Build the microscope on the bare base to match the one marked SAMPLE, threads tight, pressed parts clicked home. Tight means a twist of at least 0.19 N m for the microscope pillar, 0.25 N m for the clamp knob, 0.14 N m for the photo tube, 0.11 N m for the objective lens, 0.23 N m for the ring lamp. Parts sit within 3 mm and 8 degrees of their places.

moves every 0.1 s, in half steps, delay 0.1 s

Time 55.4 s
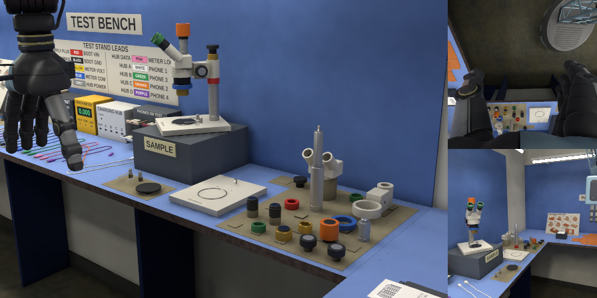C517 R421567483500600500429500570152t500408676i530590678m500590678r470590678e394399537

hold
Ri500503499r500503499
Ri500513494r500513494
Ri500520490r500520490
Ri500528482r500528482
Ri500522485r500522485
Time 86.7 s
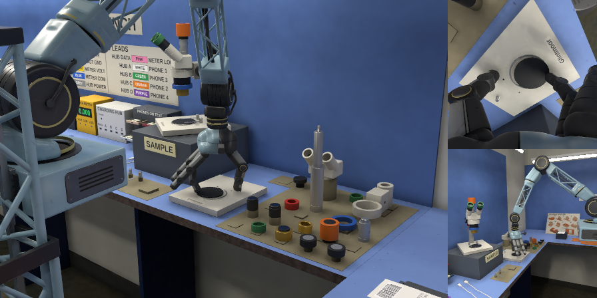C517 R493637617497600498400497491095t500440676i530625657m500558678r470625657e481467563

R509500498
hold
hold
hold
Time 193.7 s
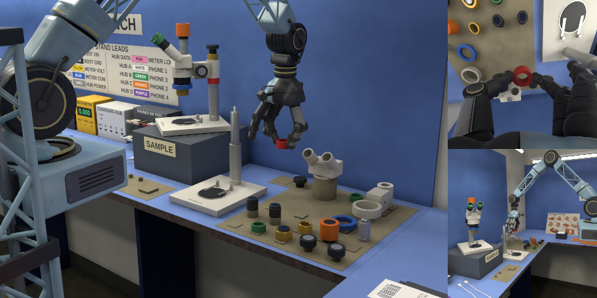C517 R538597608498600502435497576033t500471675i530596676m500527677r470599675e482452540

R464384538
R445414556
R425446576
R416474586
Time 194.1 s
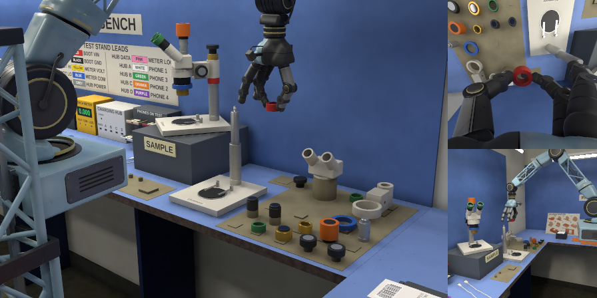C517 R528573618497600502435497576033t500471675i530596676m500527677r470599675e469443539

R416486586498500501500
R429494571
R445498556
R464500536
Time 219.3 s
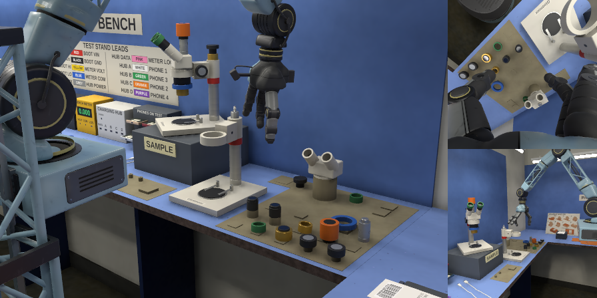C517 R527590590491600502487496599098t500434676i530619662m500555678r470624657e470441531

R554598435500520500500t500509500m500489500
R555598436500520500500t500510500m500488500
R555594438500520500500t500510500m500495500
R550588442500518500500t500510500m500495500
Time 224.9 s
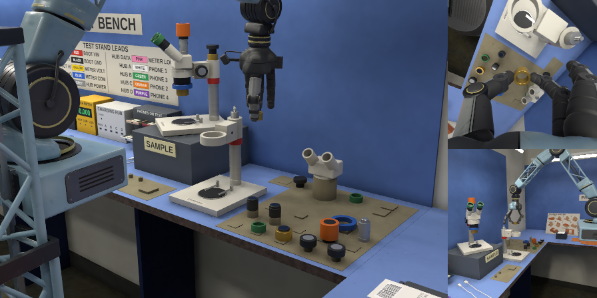C517 R519578613495600504518497598029t500472675i530594676m500524677r470595676e460440541

R453474597500500494500
R459504582
R465522563499498496500
R478522540
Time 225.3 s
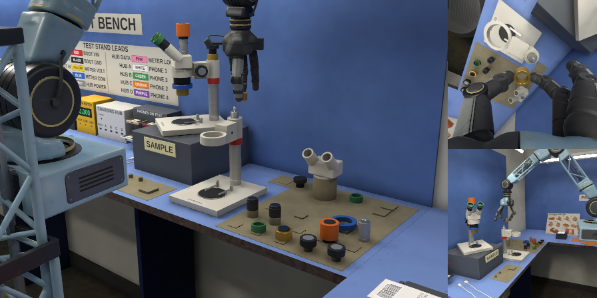C517 R509571632498600503517497598029t500472675i530594676m500524677r470595676e454441549

R485514525500500498500
R493506511
hold
hold
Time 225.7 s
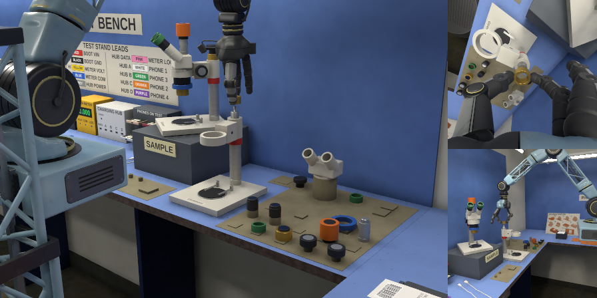C517 R506575638500600502517498598029t500472675i530594676m500524677r470595676e454444554

hold
hold
hold
hold
R500510500
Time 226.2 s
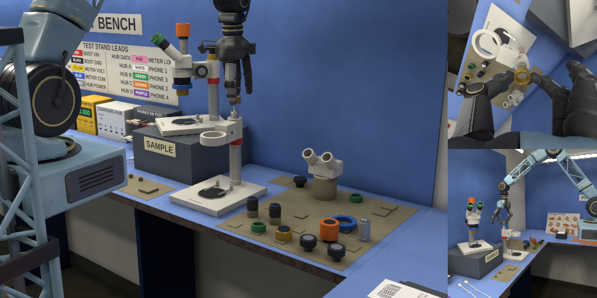C517 R506575638500600503517498598029t500472675i530594676m500524677r470595676e454443553

R501522502
R501530502
R500528502500500498500
R498518500
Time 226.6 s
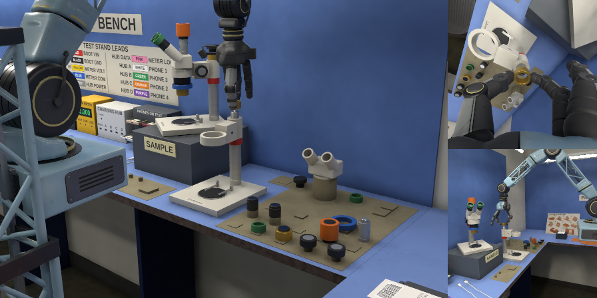C517 R506579638500600502517498598029t500472675i530594676m500524677r470595676e455445555

hold
R502500499
R502500499
hold
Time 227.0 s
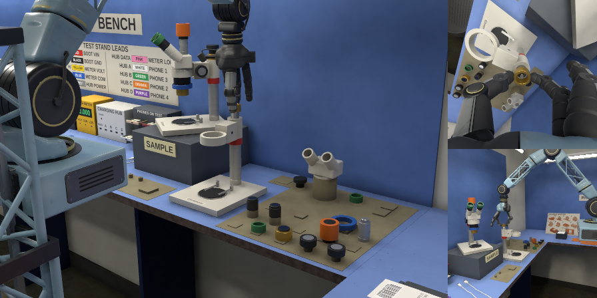C517 R506581638501600503517497598029t500472675i530594676m500524677r470595676e455445556

R500502502
R500504502
R500506500
R500506498
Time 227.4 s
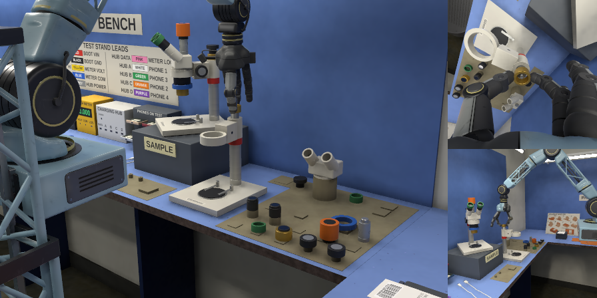C517 R506582638501600503517497598029t500472675i530594676m500524677r470595676e455446556

R500504500
hold
hold
R500508500
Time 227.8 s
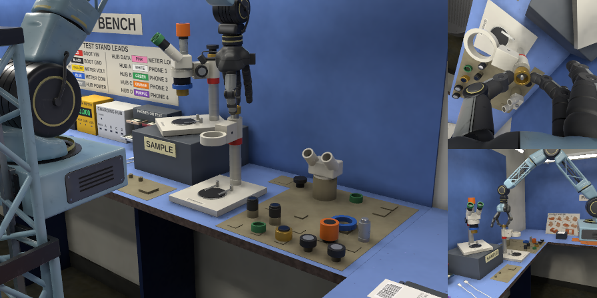C517 R506582638501600503517497598029t500472675i530594676m500524677r470595676e455446556

R500518500
R500522500
R500518500
hold
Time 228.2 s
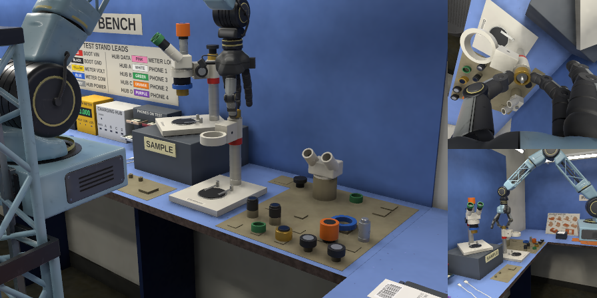C517 R506586638501600503517497598029t500472675i530594676m500524677r470595676e456447557

hold
R502504500
hold
Rt500519493m500471489r500499500
Rt500507498m500490497r500499500
Rt500499500m500500501r500501500
Rm500501500r500501500
Rt500499500
Rm500500499
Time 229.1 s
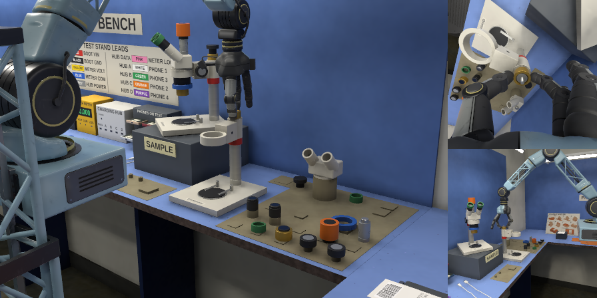C517 R506586638501600503517497598033t500470675i530594676m500526678r470596676e456447558

Rt500498500m500502500
Rt500493500i500510495m500508500r500509495
Rt500490500i500519489m500511500r500517491
Rt500492501i500520489m500508501r500520488
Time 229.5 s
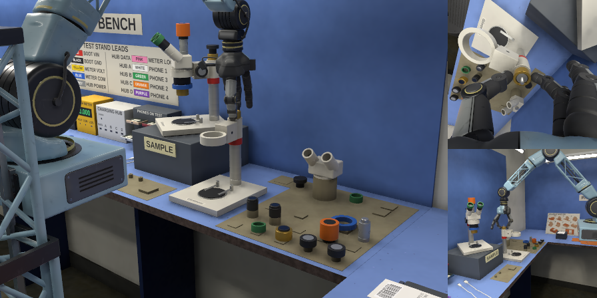C517 R506587638501600503517497598038t500468675i530596676m500529677r470597675e457447558

Rt500497501i500519487m500503501r500517488
Ri500513491r500512491
R500496500i500509493r500509493
R500484500
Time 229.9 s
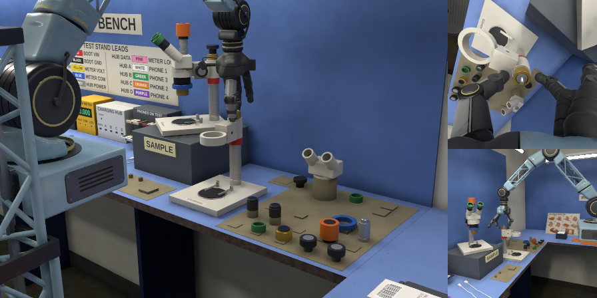C517 R506587638501600503517497598052t500461676i530619662m500536678r470619662e457447558

R500468500i500502498r500502498
R500450500
R502442499500498502500t500499500i500502498m500501500r500501499
R519456499500486500500t500497500m500503500r500503497
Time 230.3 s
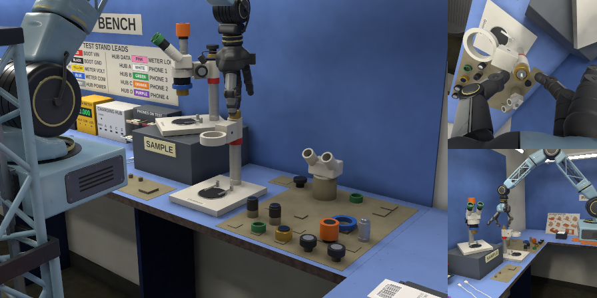C517 R506579639501600503517497598051t500462676i530622660m500536678r470622659e454444555

R539484500500470500500i500504496
R570514501498448500500
R593536501498432501500
R605546502500424500500
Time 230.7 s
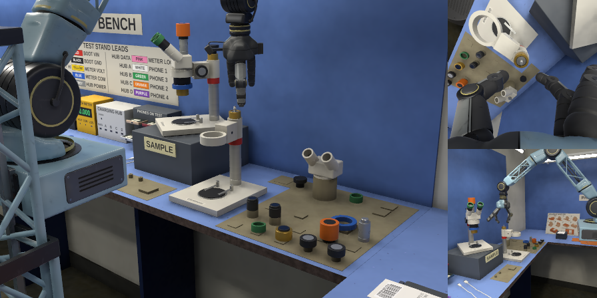C517 R513576639500600503497497600056t500460676i530622659m500538678r470622659e460446554

R604550506502420500500i500503497
R599554515502416500500
R594564530500412500500i500503497
R586574536500410498500
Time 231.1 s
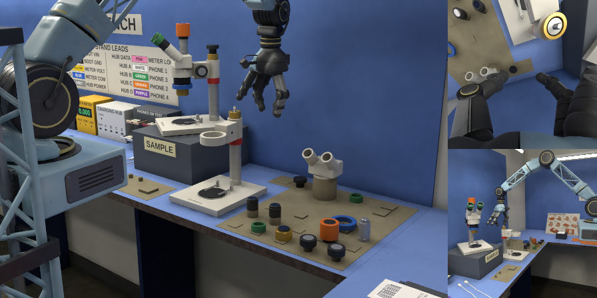C517 R534586640497600502443496582056t500459676i530621660m500539678r470622659e479459555

R568582532502410499500
R553588518502410499500
R538596503502408499500i500503497
R526598494502410499500
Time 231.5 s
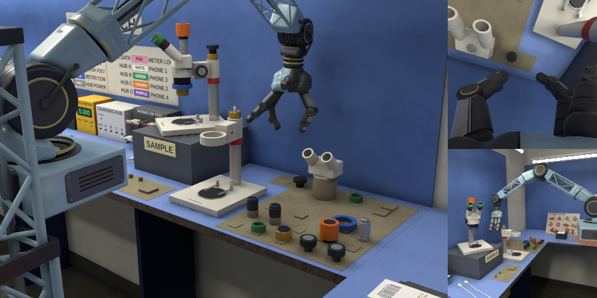C517 R549602646494600500405495532056t500459676i530621660m500539678r470622659e497480559

R519592488502416499500
R519580488501426496500i500503497
R515566491500438498500
R508550494500454498500i500503497
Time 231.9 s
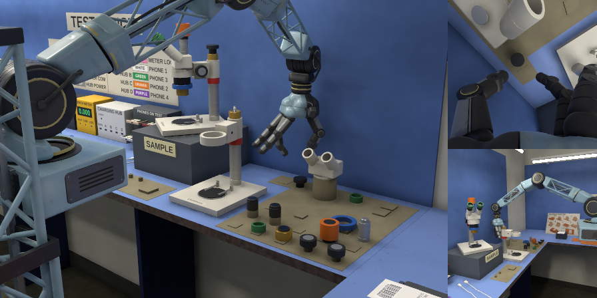C517 R554621644495600498404494472056t500459676i530619662m500539678r470622659e506494558

R505532495502472500500i500503497
R502518499502484499500i500506494
hold
R500502500500498500500
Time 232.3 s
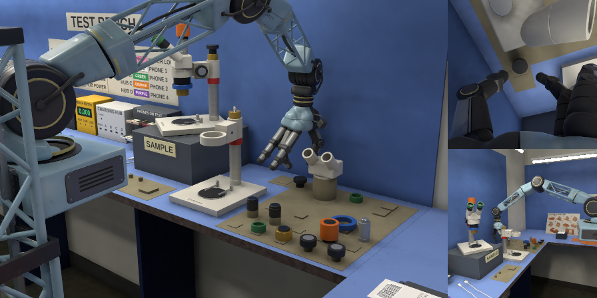C517 R555629643495600498414495449056t500459676i530618663m500539678r470622659e510500558

hold
hold
hold
hold
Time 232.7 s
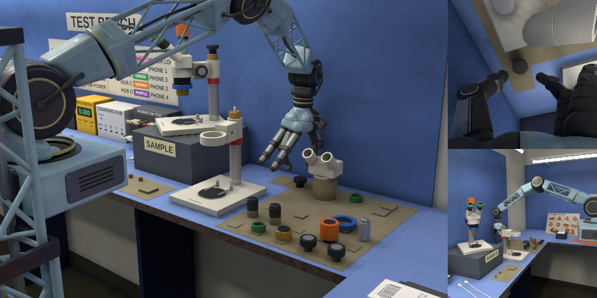C517 R555629643495600498414494449056t500459676i530619662m500539678r470622659e510500558

hold
R504516499499500498500
R506532500
R504550501
R502554500
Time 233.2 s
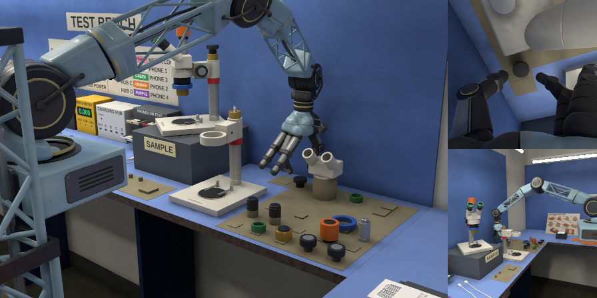C517 R556633643496600497414495449056t500459676i530619662m500539678r470622659e510502559

R500548500
R500530500
R500514500
hold
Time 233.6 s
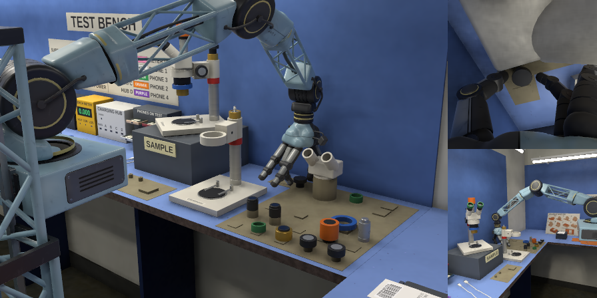C517 R556642643496600497414495449056t500459676i530619662m500539678r470622659e511508561

hold
Rt500502500m500498500r500502498
Rt500505500m500494500
Rt500509500m500491500
R500500500498500500500t500511500m500489500r500503497
Rt500504499i500505495m500495499
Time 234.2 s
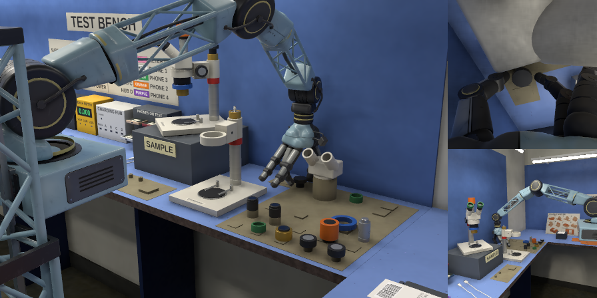C517 R556642643496600497414495449048t500463676i530619662m500534678r470621660e511508561

Rt500512497i500503497m500483495r500501499
Rt500520493i500499500m500469488r500498502
Rt500527490i500496503m500461482r500494505
Ri500495504m500462483r500492506
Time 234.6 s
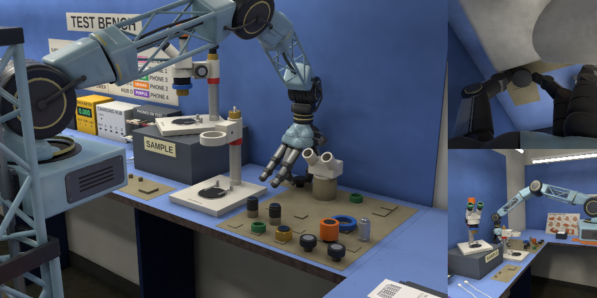C517 R556642643496600497414495449036t500469675i530617664m500528678r470620662e511509561

Rt500527490i500496503r500492506
Rm500462483r500494504
Ri500498501r500494504
hold
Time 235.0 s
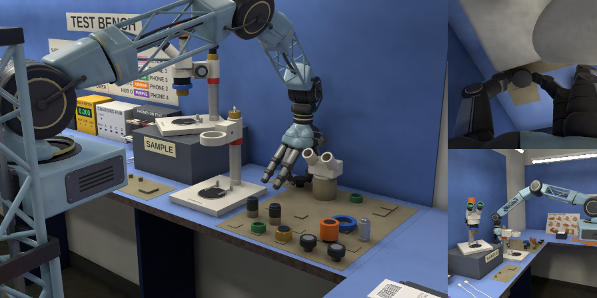C517 R556642643496600497414495449035t500470675i530610669m500528677r470611668e511509561

R500496500i500498501m500461483r500494503
R500486500i500496503
R500468500i500495503r500496502
R498440501500504500500i500496502r500494503
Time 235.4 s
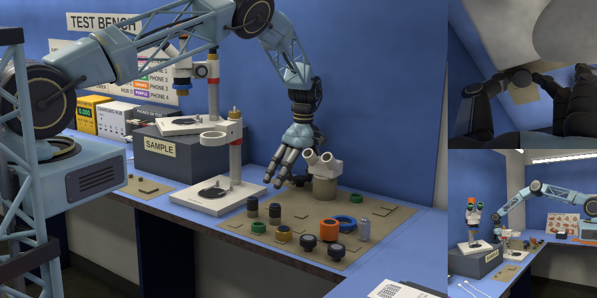C517 R556641643496600497414495449035t500470675i530608670m500527677r470604672e511508561

R493416504500510500500i500500499r500494503
R485392509500520500500i500499500
R480380514500530500500i500496502r500496502
R477372519500536502500i500493503r500496501
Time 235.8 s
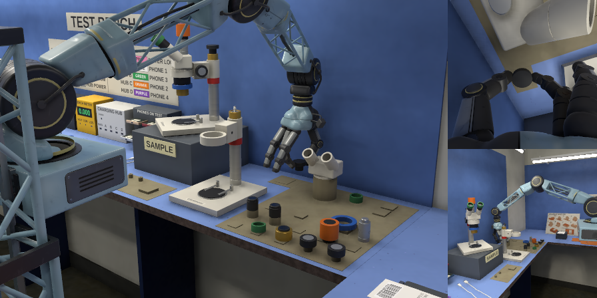C517 R555626644496600497411495455035t500470675i530604672m500527677r470598675e508498559

R475374518500538502500
R477374519500536502500i500495502
R475374518498536501500
R475378518498536501500
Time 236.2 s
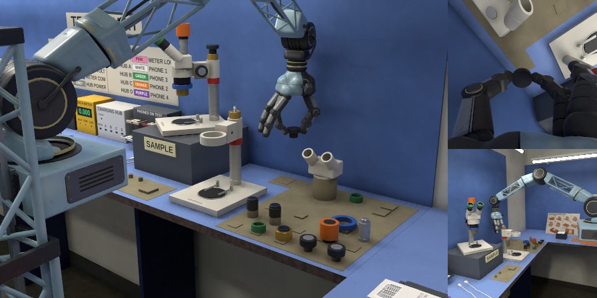C517 R550600648496600498402496479035t500470675i530597675m500527677r470594676e500483558

R472388514500538500500
R455410497500542500500
R435434479500548502500
R412466463498556501500
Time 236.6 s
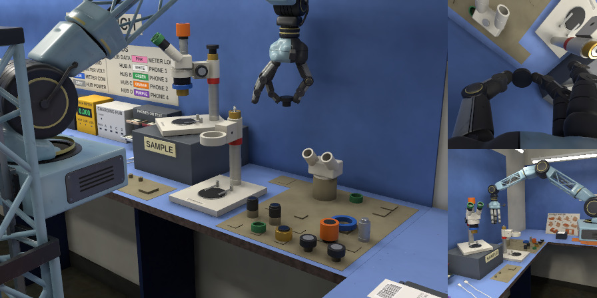C517 R544577650496600499400496507035t500470675i530596676m500527677r470594676e491470556

R396488455498564501500
R391498458500566502500
R401498469500564502500
R419498477500554502500
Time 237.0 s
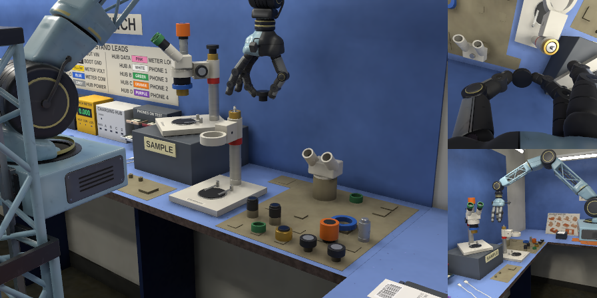C517 R522573641496600501416496553035t500470675i530596676m500527677r470594676e473451549

R436500484500542502500
R455498491500528502500
R475498494498516501500
R488502499498508501500
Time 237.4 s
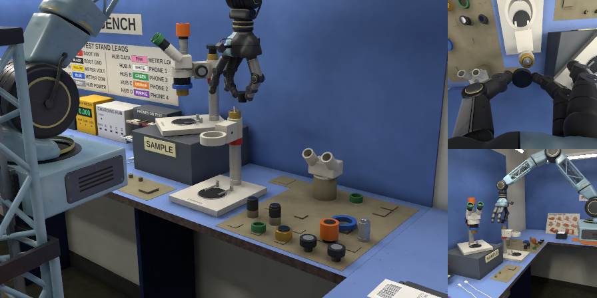C517 R511573638496600501432496574035t500470675i530596676m500527677r470594676e467446548

hold
hold
R500498498
hold
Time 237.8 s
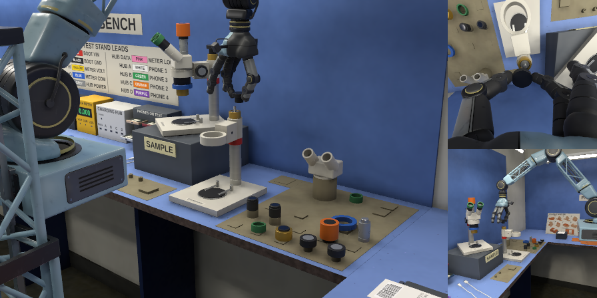C517 R509573638496600500435497576035t500470675i530596676m500527677r470594676e466446548

hold
hold
R490502499502500499500
R482504498
R480508497502500499500
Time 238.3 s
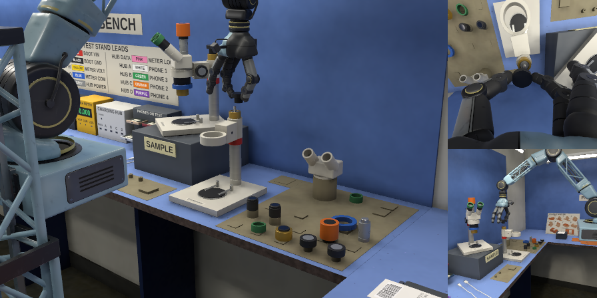C517 R508573638496600501435496576035t500470675i530596676m500527677r470594676e465446548

R488512499500500498500
hold
R498506500
R500502500
